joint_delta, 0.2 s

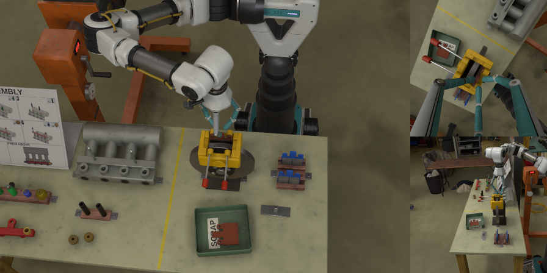R joints 118 48 -94 111 -71 97 62, 432 -138 1049, 0 0 -100, -100 -4 0, 20, tips 0 -16 199, 14 8 200, -14 8 199. Torso joints 294. Camera 1211 54 2319, -50 -16 -85, -17 98 -8

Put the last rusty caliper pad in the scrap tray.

R490503496508489490503501t500500501i500500500m500500500
